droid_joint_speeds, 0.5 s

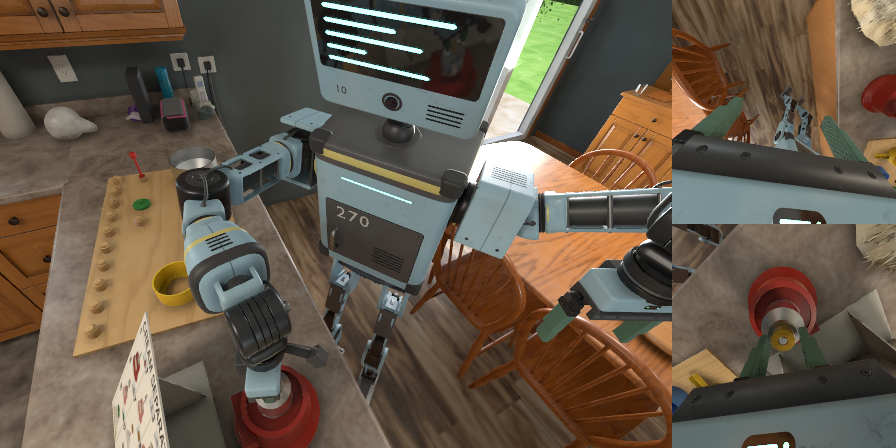R joints 106 8 -92 72 -83 91 -60, 504 -7 197, 1 1 -100, 83 55 1, 41. L joints 16 116 22 115 128 -104 63, 271 404 388, 0 0 -100, 49 -87 0, 110. Torso joints 514. Base. Camera 652 164 797, -66 -30 -69, -47 88 6

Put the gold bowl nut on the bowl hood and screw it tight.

[0.00, -0.01, 0.00, -0.01, 0.00, 0.01, 0.01, 0.78, 0.00, 0.00, 0.00, 0.00, 0.00, 0.00, 0.00, 0.00, 0.000, 0.000, 0.000, 0.000]
